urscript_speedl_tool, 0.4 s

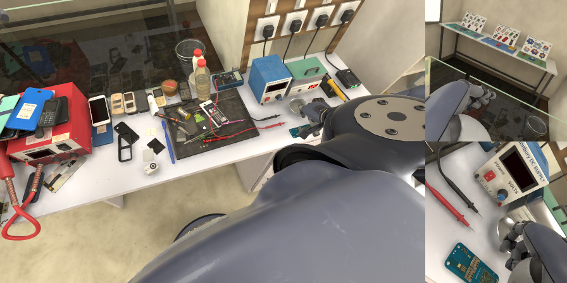R 348 622 396, 25 97 8, -30 0 96, 30, tips 16 16 107, 16 78 107, 6 44 74, -10 40 66, -21 39 60. L -343 156 311, 42 57 70, 84 6 -55, 96, tips 15 12 123, 21 -106 124, 4 -106 125, -13 -107 122, -28 -104 102. Base. Head -35 62. Camera 661, 0 89 46, 100 0 0

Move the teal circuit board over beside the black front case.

speedl(in_tool([-0.001, 0.000, 0.007, 0.00, 0.00, 0.00]), a=5) # right
rq_move(175) # right
set_thumb([0.000, 0.000, 0.000]) # right
set_index([0.000, 0.000, 0.000]) # right
set_middle([0.000, 0.000, 0.000]) # right
set_ring([0.000, 0.000, 0.000]) # right
set_little([0.000, 0.000, 0.000]) # right
speedl(in_tool([0.000, 0.000, 0.000, 0.00, 0.00, 0.00]), a=5) # left
rq_move(0) # left
set_thumb([0.000, 0.000, 0.000]) # left
set_index([0.000, 0.000, 0.000]) # left
set_middle([0.000, 0.000, 0.000]) # left
set_ring([0.000, 0.000, 0.000]) # left
set_little([0.000, 0.000, 0.000]) # left
set_base([0.000, 0.000, 0.000])
set_head([0.00, 0.00])
